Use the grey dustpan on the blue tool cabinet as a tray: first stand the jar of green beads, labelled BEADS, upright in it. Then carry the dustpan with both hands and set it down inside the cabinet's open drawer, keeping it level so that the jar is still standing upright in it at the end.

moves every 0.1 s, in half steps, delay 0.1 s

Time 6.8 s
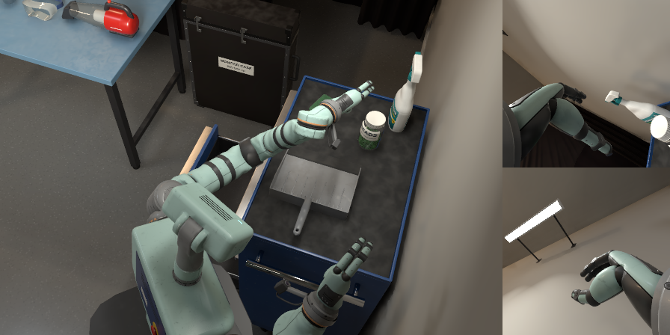C556 R547699339564483575503403475027t513520604i518559605m504559605e524764246 L574761480538564567431567475081t513510603i518411604m503411605e499805466

R483492480495522506500 L532548499516512529500
R482496479492522507500 L531548501515512528500
R481500481488522510500 L530548500514514530500
R480502483487520511500 L527548500514514530500
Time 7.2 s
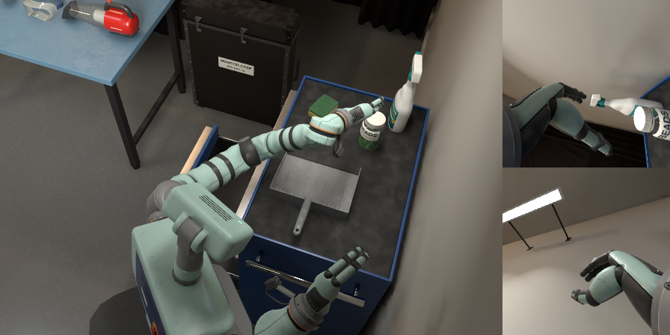C556 R544698333577489563504402478027t513520604i518559605m504559605e525762248 L582773480529562573415552489081t513510603i518411604m503411605e498805467

R480504483486518510500 L526548502514514530500
R481506485484516510500 L524550501514514530500
R481508488486512510500 L524550501514514530500
R483508489488510510500 L521548502512514529500e504492497
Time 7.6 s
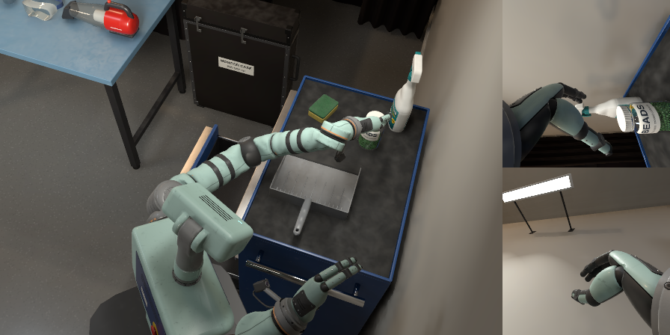C556 R541700329586502552510401488027t513519604i518559605m504559605e526759249 L588785480522560577405531504081t513510603i518411604m503411605e498805467

R487506491487510507500 L520546501511512526500e504492497
R486506493487508507500 L515540501509512523500
R487506495490504506500 L512532502506510519500
R488502496493504505500 L508522502505508516500
